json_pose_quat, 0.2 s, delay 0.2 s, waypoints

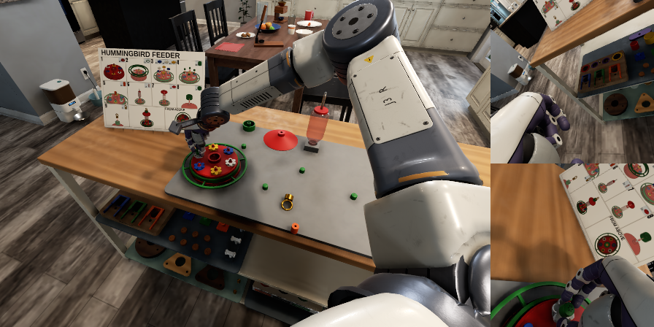R 671 -221 74, 0 0 -100, 99 12 0, 18, tips 15 30 125, 24 63 125, 6 63 125, -10 40 64, -22 39 59. L 450 340 76, 8 -4 -100, -90 42 -9, 23, tips 17 -20 106, 16 -73 108, 6 -44 74, -10 -40 66, -21 -39 59. Base. Head -33 44. Camera 120 -45 546, 61 -39 -69, -54 -84 0
{"right": {"position": [0.671, -0.221, 0.074], "rotation": [0.000, 0.663, 0.748, 0.000], "gripper": 0.018, "thumb": [0.015, 0.030, 0.125], "index": [0.024, 0.063, 0.125], "middle": [0.006, 0.063, 0.125], "ring": [-0.010, 0.040, 0.064], "little": [-0.022, 0.039, 0.059]}, "left": {"position": [0.450, 0.340, 0.076], "rotation": [0.024, -0.537, 0.842, -0.038], "gripper": 0.023, "thumb": [0.017, -0.020, 0.106], "index": [0.016, -0.073, 0.108], "middle": [0.006, -0.044, 0.074], "ring": [-0.010, -0.040, 0.066], "little": [-0.021, -0.039, 0.059]}, "base": [0.000, 0.000, 0.000], "head": [-0.573, 0.761]}

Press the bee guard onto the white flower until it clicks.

{"right": {"gripper": 0.007, "thumb": [0.015, 0.036, 0.125], "index": [0.024, 0.058, 0.125], "middle": [0.006, 0.059, 0.125], "ring": [-0.010, 0.040, 0.065], "little": [-0.021, 0.040, 0.059]}, "left": {"rotation": [0.023, -0.537, 0.842, -0.035], "gripper": 0.024, "little": [-0.021, -0.038, 0.060]}, "head": [-0.565, 0.760]}
